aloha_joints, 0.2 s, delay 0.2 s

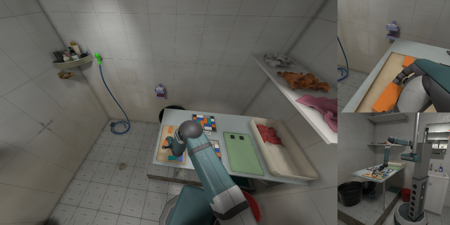R joints -52 72 103 -42 45, 388 470 879, -14 51 -85, 96 29 2, 44, tips 16 6 124, 15 86 125, 6 43 70. Torso joints 840. Base. Camera 8 213 1790, 58 34 -74, 50 -86 0
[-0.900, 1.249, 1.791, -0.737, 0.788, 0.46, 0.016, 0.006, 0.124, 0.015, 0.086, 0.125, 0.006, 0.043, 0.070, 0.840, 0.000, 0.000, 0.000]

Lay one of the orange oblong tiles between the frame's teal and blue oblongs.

[-0.902, 1.233, 1.781, -0.681, 0.715, 0.30, 0.016, 0.012, 0.124, 0.016, 0.079, 0.125, 0.007, 0.043, 0.065, 0.840, 0.000, 0.000, 0.000]
